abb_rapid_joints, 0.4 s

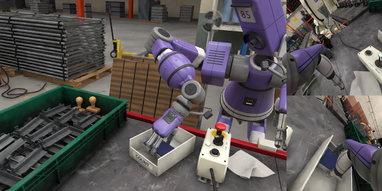R joints -16 131 42 118 62 -74 91, 546 -289 46, -9 -22 -97, 91 -41 1, 68, tips 15 6 125, 24 89 126, 6 89 125, -10 43 56. L joints 136 31 -72 116 68 -102 79, 520 39 190, 0 0 -100, -100 0 0, 96, tips 15 12 123, 21 -106 124, 4 -106 125, -13 -107 122. Torso joints 224. Camera 1133 -114 504, -84 -36 -40, -41 91 4
T_ROB_R: MoveAbsJ [-15.9,131.0,41.9,117.7,61.7,-74.3,91.1], vmax, fine, tool0;
T_ROB_R: g_MoveTo 68.4;
T_ROB_R: Set_thumb [15.1,5.5,124.9];
T_ROB_R: Set_index [23.6,88.8,125.6];
T_ROB_R: Set_middle [6.4,89.1,125.1];
T_ROB_R: Set_ring [-10.1,42.9,55.8];
T_ROB_L: MoveAbsJ [135.6,30.6,-71.9,116.3,67.8,-102.5,79.2], vmax, fine, tool0;
T_ROB_L: g_MoveTo 96.0;
T_ROB_L: Set_thumb [15.1,12.0,123.1];
T_ROB_L: Set_index [21.1,-105.7,124.2];
T_ROB_L: Set_middle [4.0,-106.3,125.3];
T_ROB_L: Set_ring [-12.5,-106.9,121.6];
Set_torso [224.4];

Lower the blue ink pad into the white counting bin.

T_ROB_R: MoveAbsJ [-19.1,131.7,40.9,117.3,58.5,-72.8,94.1], vmax, fine, tool0;
T_ROB_R: g_MoveTo 53.5;
T_ROB_R: Set_thumb [17.7,51.5,115.0];
T_ROB_R: Set_index [22.4,64.7,123.0];
T_ROB_R: Set_middle [5.2,65.9,120.3];
T_ROB_R: Set_ring [-10.1,42.1,56.3];
